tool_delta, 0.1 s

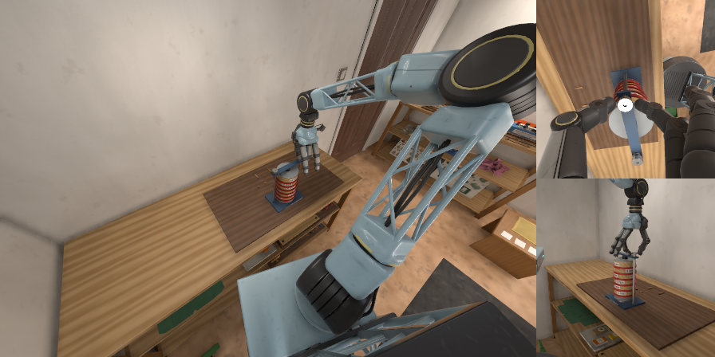R 164 588 679, 0 100 0, 36 0 -93, 31, tips 0 -29 175, 30 103 172, 0 26 178, -30 105 172. Head -17 48. Camera 884, 0 74 67, 100 0 0

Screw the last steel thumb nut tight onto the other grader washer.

R500500500500500502499t500500500i500522484m500498500r500520485
